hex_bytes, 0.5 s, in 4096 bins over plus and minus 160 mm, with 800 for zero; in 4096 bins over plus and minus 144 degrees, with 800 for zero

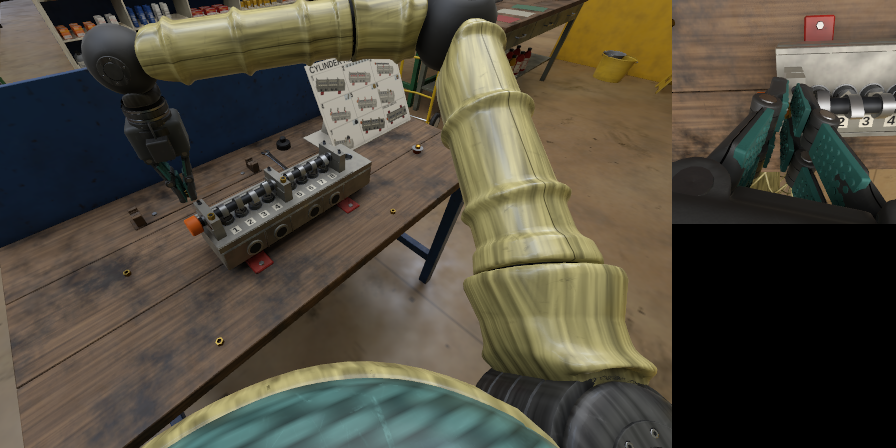R -302 365 442, -1 100 1, 91 0 41, 6. Base. Camera 572, 0 73 68, 100 0 0

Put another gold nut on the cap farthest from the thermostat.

8428818E78007FB752FFE800800800
